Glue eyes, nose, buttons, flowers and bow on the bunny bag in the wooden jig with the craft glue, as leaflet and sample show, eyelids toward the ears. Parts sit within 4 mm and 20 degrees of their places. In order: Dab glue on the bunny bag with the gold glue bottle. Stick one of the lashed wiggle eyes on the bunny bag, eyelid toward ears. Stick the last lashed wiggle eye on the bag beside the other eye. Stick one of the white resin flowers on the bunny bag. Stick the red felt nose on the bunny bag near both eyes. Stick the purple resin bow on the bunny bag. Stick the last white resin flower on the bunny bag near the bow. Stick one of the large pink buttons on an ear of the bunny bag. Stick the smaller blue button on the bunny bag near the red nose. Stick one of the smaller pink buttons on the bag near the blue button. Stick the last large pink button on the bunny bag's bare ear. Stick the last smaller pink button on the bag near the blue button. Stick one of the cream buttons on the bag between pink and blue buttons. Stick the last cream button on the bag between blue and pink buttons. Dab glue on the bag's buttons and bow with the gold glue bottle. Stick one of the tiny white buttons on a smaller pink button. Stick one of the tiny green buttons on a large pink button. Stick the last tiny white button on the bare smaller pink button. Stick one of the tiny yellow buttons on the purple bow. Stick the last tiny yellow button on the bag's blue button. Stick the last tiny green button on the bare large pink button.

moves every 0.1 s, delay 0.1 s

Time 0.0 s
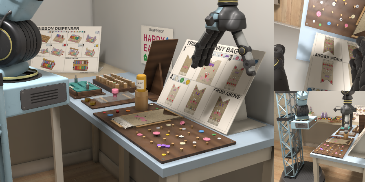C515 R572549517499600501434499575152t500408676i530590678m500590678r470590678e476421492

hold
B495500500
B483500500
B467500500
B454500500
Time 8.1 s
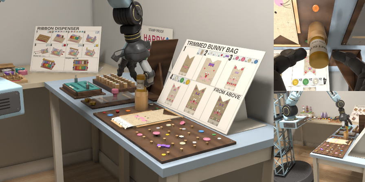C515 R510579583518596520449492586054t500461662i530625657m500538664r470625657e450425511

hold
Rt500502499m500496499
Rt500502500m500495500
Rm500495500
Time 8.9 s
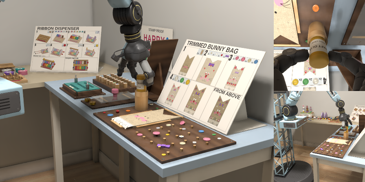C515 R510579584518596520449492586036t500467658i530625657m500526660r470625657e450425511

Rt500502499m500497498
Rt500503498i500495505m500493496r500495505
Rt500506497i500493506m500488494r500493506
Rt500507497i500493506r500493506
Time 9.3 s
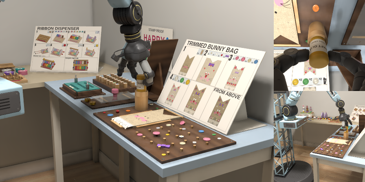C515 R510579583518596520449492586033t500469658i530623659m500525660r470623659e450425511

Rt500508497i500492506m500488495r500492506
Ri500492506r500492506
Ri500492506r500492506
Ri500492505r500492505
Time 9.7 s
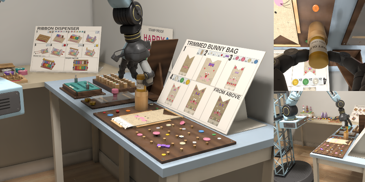C515 R510579584518596520449492586032t500469658i530613666m500524659r470613666e450425511

Ri500492505r500492505
R500493500i500493504r500493504
R500480500i500492504r500492504
R500465500
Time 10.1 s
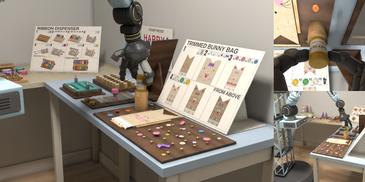C515 R510577584518596520449492586032t500469658i530604672m500524659r470604672e448424509

R501453499i500494503r500494503
R508455494i500494503r500494503
R520467483
R531486474
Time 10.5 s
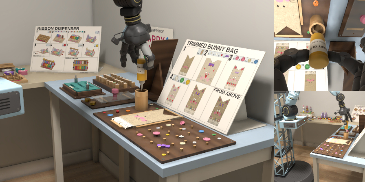C515 R512559582519596520449492586032t500469658i530597676m500524659r470597676e441418500

R537502468
R532520473500501500500
R520537483
R508544493
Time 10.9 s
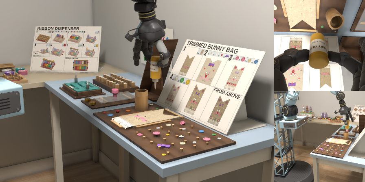C515 R525562570518596520450491586032t500469658i530595677m500524659r470595677e451422496

R501540498
R499528499
R499515500
R499507500
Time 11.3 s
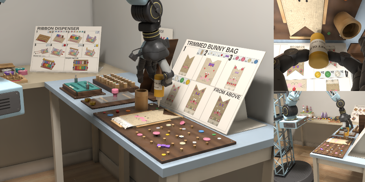C515 R526577569518596520450491586032t500469658i530595677m500524659r470595677e457427500

R499505500
R500502500
R500496500
R505490491
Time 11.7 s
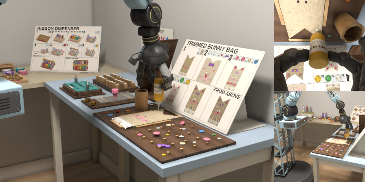C515 R526579569518596520450492586032t500469658i530595677m500524659r470595677e457427501

R514490475
R521494463
R523500459
R517503468
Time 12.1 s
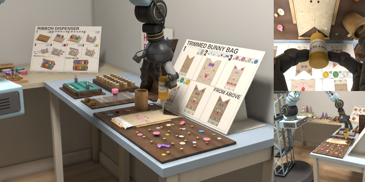C515 R532576558519596520450492586032t500469658i530595677m500524659r470595677e459427491

R509502484
hold
hold
hold
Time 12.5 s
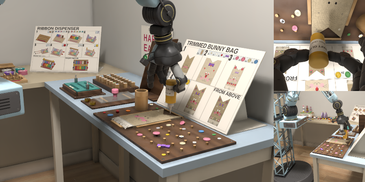C515 R536577553518596520450491586032t500469658i530595677m500524659r470595677e460427488

R500502499
R500504501
R500506501
R500505500
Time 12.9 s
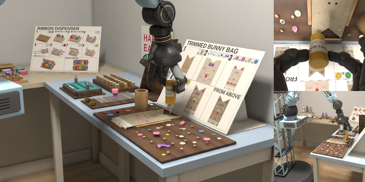C515 R536578553518596520450491586032t500469658i530595677m500524659r470595677e461428489

R500499500
R498493499
R488490495
R477492490
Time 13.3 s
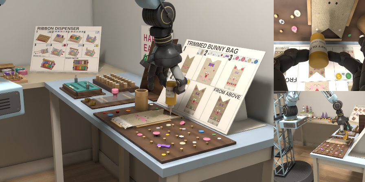C515 R535577552519596520450492586032t500469658i530595677m500524659r470595677e459426488

R472497487
R473502488
R483505493
R494506497
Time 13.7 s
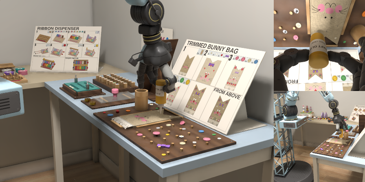C515 R524576547519596520450492586032t500469658i530595677m500524659r470595677e453422486

R500506500
R501505500
R500499500
R500493503
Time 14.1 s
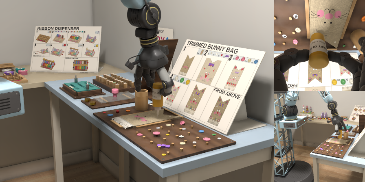C515 R524579547519596520450492586032t500469658i530595677m500524659r470595677e454423487

R500492519
R501496535
R501502529
R500505511
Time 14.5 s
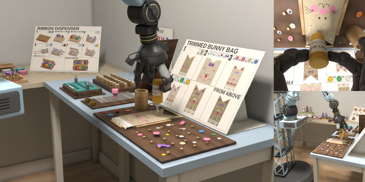C515 R524577557518596520450492586032t500469658i530595677m500524659r470595677e454424492

R500505499
R500505499
R500499501
R497493501
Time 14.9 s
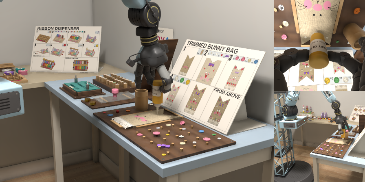C515 R525579557518596520450492586032t500469658i530595677m500524659r470595677e455425493

R483492509
R469496517
R475501515t500508497m500489497
R490504506
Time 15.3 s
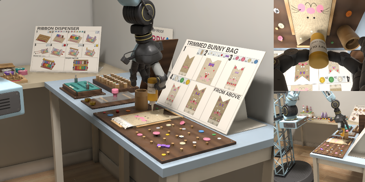C515 R516577562519596520450492586032t500469658i530595677m500524659r470595677e450422497

R500506500
R501505499
R499499500
R499493497m500488495
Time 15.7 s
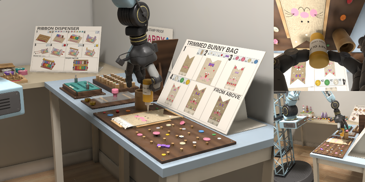C515 R516579562519596520450492586032t500469658i530595677m500525661r470595677e451422497

R495492483
R491496470
R493501476
R497504491
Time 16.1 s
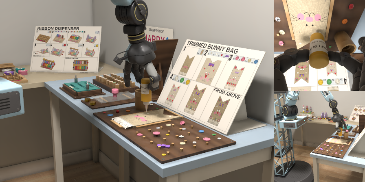C515 R513576554519596520450492586032t500469658i530595677m500525661r470595677e447420492

R500507500
R500506500
R500499500
R501492499
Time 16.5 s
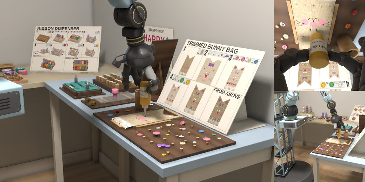C515 R513579554519596520450492586032t500469658i530595677m500525661r470595677e448420492

R504492492
R508496485
R507502489
R503505496
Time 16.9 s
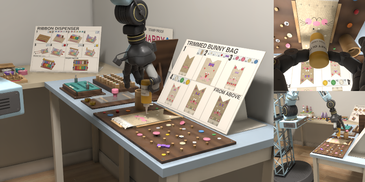C515 R515576550519596520450492586032t500469658i530595677m500525661r470595677e448420489

R500506500
R500504500
R499498500
R498493500
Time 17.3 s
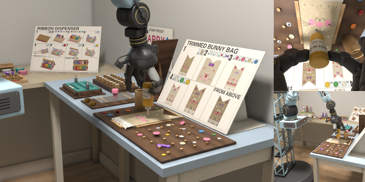C515 R515579550519596520450492586032t500469658i530595677m500525661r470595677e449421489

R489492499
R482495499
R485498500
hold
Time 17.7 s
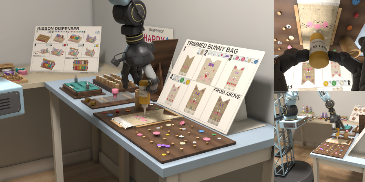C515 R510576550519596520450492586032t500469658i530595677m500525661r470595677e445418489

R500500499
hold
hold
hold
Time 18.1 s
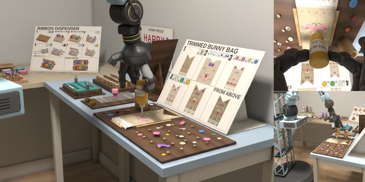C515 R510576549519596520450492586032t500469658i530595677m500525661r470595677e445418489

R500503500
R499506499
R499508500
R500505500
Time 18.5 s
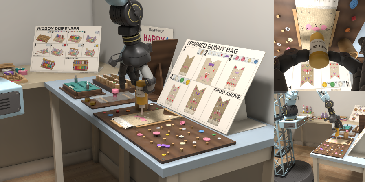C515 R510578549518596520450492586032t500469658i530595677m500525661r470595677e446419490

R500498501
R499492498
R494490485
R489493471
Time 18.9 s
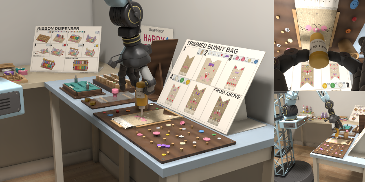C515 R509577549519596520450492586032t500469658i530595677m500525661r470595677e444417487

R486498463
R487502465
R491505479
R496506492
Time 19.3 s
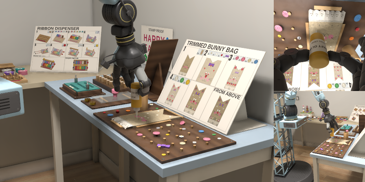C515 R504576534519596520450492586032t500469658i530595677m500525661r470595677e440415480

R499507500
R500505500
R500498500m500487494
R499493501
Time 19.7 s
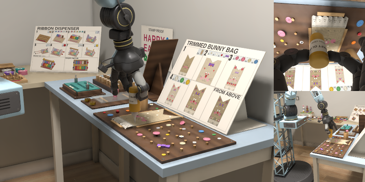C515 R504579534519596520450492586032t500469658i530595677m500525661r470595677e441416480

R495493509
R491496516
R493501514
R497504505
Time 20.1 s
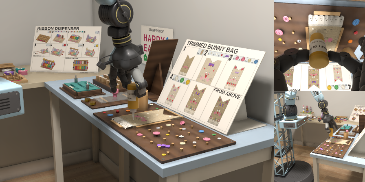C515 R501577538519596520450492586032t500469658i530595677m500525660r470595677e438415483

R500506499
R500505500
R500499500
R500493501
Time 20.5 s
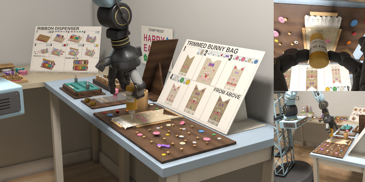C515 R501579539519596520450492586032t500469658i530595677m500525660r470595677e440415484

R495492508
R491496516
R493502514
R497505505
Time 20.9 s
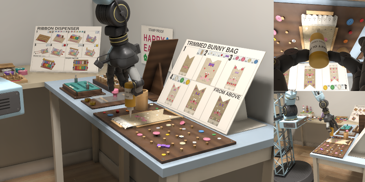C515 R499577543519596520450492586032t500469658i530595677m500525660r470595677e438415486

R499506500
R500504500
R500498500
R500493501
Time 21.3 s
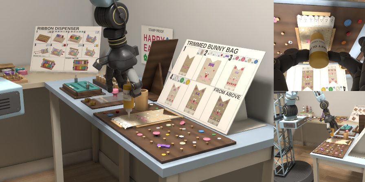C515 R499579543519596520450492586032t500469658i530595677m500525660r470595677e439415487

R495493509
R491496516
R493501513
R497504505
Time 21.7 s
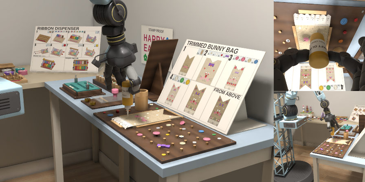C515 R496576548519596520450492586032t500469658i530595677m500525660r470595677e436414490

R500506500
R500505500
R499499500
R499493501
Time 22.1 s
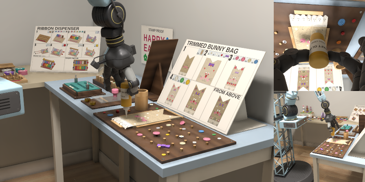C515 R496579548519596520450492586032t500469658i530595677m500525660r470595677e438415491

R495492508
R491496516
R493502513
R497505505
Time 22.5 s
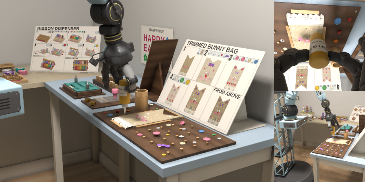C515 R494576552519596520450492586032t500469658i530595677m500525660r470595677e435414493

R500506500
R500505500
R500499500
R501493501
